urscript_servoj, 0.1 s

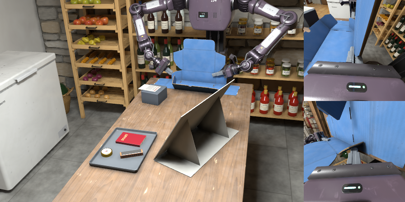R joints 65 71 -110 103 -22 32 -58, 366 -169 879, -1 82 -57, -1 -57 -82, 0. L joints 52 67 -101 105 -12 37 -147, 350 99 904, 0 -94 -35, -100 0 -1, 3. Torso joints 805. Base. Camera 2254 529 1694, -81 -38 -45, -39 92 -6
servoj([1.1366, 1.2371, -1.9183, 1.8049, -0.3921, 0.5611, -1.0131]) # right
rq_move(255) # right
servoj([0.9029, 1.1760, -1.7618, 1.8347, -0.2025, 0.6425, -2.5587]) # left
rq_move(249) # left
set_torso([0.805])
set_base([0.000, 0.000, 0.0000])

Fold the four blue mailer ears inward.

servoj([1.1657, 1.1232, -1.8968, 1.7227, -0.4567, 0.5973, -0.9767]) # right
rq_move(254) # right
servoj([0.9072, 1.1708, -1.7632, 1.8285, -0.2121, 0.6512, -2.5624]) # left
rq_move(255) # left
set_base([0.000, 0.000, 0.0003])
